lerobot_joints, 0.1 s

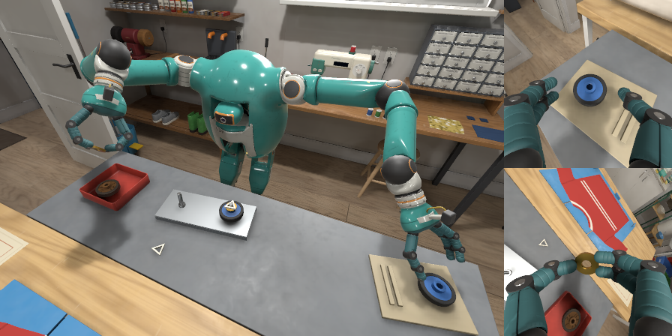R joints 106 55 -53 95 64 -82 96, 644 -102 290, 72 15 -68, 61 -60 51, 23, tips 0 -24 130, 12 16 130, -12 17 131. L joints 41 101 -38 88 -126 51 -24, 526 700 91, 50 56 -66, 68 -73 -10, 90, tips 0 54 146, 12 -53 147, -12 -53 147. Torso joints 445. Base. Camera 945 386 617, -72 -26 -64, -34 94 1
{"right_j1.pos": 105.9, "right_j2.pos": 55.3, "right_j3.pos": -53.1, "right_j4.pos": 95.4, "right_j5.pos": 64.1, "right_j6.pos": -81.9, "right_j7.pos": 96.3, "right_grip.pos": 18, "right_thumb_x.pos": 0.0, "right_thumb_y.pos": -23.7, "right_thumb_z.pos": 129.5, "right_index_x.pos": 11.5, "right_index_y.pos": 16.0, "right_index_z.pos": 130.5, "right_middle_x.pos": -11.5, "right_middle_y.pos": 17.2, "right_middle_z.pos": 130.8, "left_j1.pos": 40.9, "left_j2.pos": 101.4, "left_j3.pos": -37.6, "left_j4.pos": 87.9, "left_j5.pos": -126.1, "left_j6.pos": 51.1, "left_j7.pos": -24.1, "left_grip.pos": 71, "left_thumb_x.pos": 0.0, "left_thumb_y.pos": 54.1, "left_thumb_z.pos": 145.6, "left_index_x.pos": 11.5, "left_index_y.pos": -52.6, "left_index_z.pos": 147.1, "left_middle_x.pos": -11.5, "left_middle_y.pos": -52.7, "left_middle_z.pos": 146.9, "t1.pos": 445.4, "forward.pos": 0.0, "left.pos": 0.0, "turn_left.pos": 0.0}

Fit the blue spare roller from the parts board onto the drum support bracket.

{"right_j1.pos": 105.9, "right_j2.pos": 55.2, "right_j3.pos": -53.1, "right_j4.pos": 95.4, "right_j5.pos": 64.0, "right_j6.pos": -81.9, "right_j7.pos": 96.3, "right_grip.pos": 6, "right_thumb_x.pos": 0.0, "right_thumb_y.pos": -15.6, "right_thumb_z.pos": 125.3, "right_index_x.pos": 11.5, "right_index_y.pos": 11.9, "right_index_z.pos": 128.3, "right_middle_x.pos": -11.5, "right_middle_y.pos": 11.4, "right_middle_z.pos": 128.9, "left_j1.pos": 41.0, "left_j2.pos": 100.0, "left_j3.pos": -37.8, "left_j4.pos": 86.5, "left_j5.pos": -126.9, "left_j6.pos": 50.6, "left_j7.pos": -24.6, "left_grip.pos": 63, "left_thumb_x.pos": 0.0, "left_thumb_y.pos": 45.1, "left_thumb_z.pos": 145.6, "left_index_x.pos": 11.5, "left_index_y.pos": -48.7, "left_index_z.pos": 147.1, "left_middle_x.pos": -11.5, "left_middle_y.pos": -47.7, "left_middle_z.pos": 146.9, "t1.pos": 445.4, "forward.pos": 0.0, "left.pos": 0.1, "turn_left.pos": 0.0}
